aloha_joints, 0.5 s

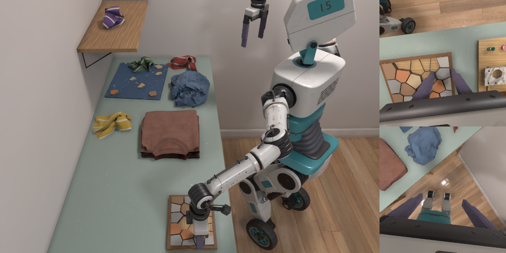R joints 153 8 -116 75 -28 99 -124, 369 -29 374, 0 0 -100, 0 -100 0, 128. L joints 67 128 -100 61 117 -74 155, -44 777 28, 0 -1 -100, -74 67 0, 54. Torso joints 272. Base. Camera -406 1189 1060, 53 -53 -67, -71 -71 0
[1.171, 2.241, -1.737, 1.067, 2.037, -1.294, 2.712, 0.42, 2.669, 0.146, -2.017, 1.301, -0.492, 1.729, -2.158, 1.00, 0.272, 0.000, 0.000, 0.000]

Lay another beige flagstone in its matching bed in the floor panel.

[1.143, 2.258, -1.697, 1.079, 2.039, -1.315, 2.717, 0.39, 2.669, 0.147, -2.017, 1.301, -0.492, 1.729, -2.159, 1.00, 0.272, 0.000, 0.000, 0.000]
